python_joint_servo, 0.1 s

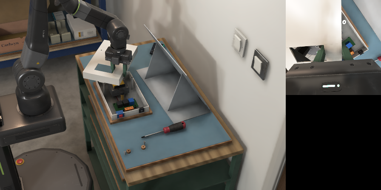R joints -3 24 103 0 54 -49, 451 -42 159, 0 0 -100, 80 -60 0, 43. Torso joints 423. Base. Camera 19 -1503 1370, 26 70 -66, 94 -34 1
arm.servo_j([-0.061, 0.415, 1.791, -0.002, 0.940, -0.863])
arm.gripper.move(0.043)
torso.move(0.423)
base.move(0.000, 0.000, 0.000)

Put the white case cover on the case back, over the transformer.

arm.servo_j([0.036, 0.456, 1.725, 0.007, 0.964, -1.175])
arm.gripper.move(0.033)
